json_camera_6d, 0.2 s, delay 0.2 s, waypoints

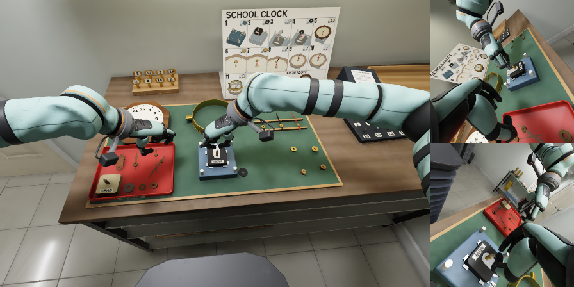R 2 12 523, -2 58 81, -100 6 -7, 0, tips 14 28 90, 16 45 92, 5 37 62. L -146 13 495, -1 58 82, -82 47 -34, 18, tips 14 -18 90, 14 -61 91, 5 -37 62. Base. Head -5 46. Camera 521, 1 -58 -81
{"right": {"position": [0.002, 0.012, 0.523], "rotation": [0.094, 0.809, -0.580, -0.995, 0.065, -0.071], "gripper": 0.000, "thumb": [0.014, 0.028, 0.090], "index": [0.016, 0.045, 0.092], "middle": [0.005, 0.037, 0.062]}, "left": {"position": [-0.146, 0.013, 0.495], "rotation": [0.578, 0.668, -0.468, -0.816, 0.469, -0.338], "gripper": 0.018, "thumb": [0.014, -0.018, 0.090], "index": [0.014, -0.061, 0.091], "middle": [0.005, -0.037, 0.062]}, "base": [0.000, 0.000, 0.000], "head": [-0.086, 0.801]}

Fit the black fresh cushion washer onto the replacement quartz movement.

{"right": {"position": [0.014, 0.013, 0.518], "rotation": [0.087, 0.808, -0.583, -0.996, 0.059, -0.068], "gripper": 0.000, "thumb": [0.015, 0.034, 0.091], "index": [0.016, 0.042, 0.091], "middle": [0.005, 0.037, 0.063]}, "left": {"position": [-0.146, 0.013, 0.496], "rotation": [0.570, 0.675, -0.469, -0.822, 0.462, -0.335], "gripper": 0.018, "thumb": [0.013, -0.018, 0.091], "index": [0.013, -0.061, 0.092], "middle": [0.005, -0.037, 0.062]}, "base": [0.000, 0.000, 0.000], "head": [-0.086, 0.801]}
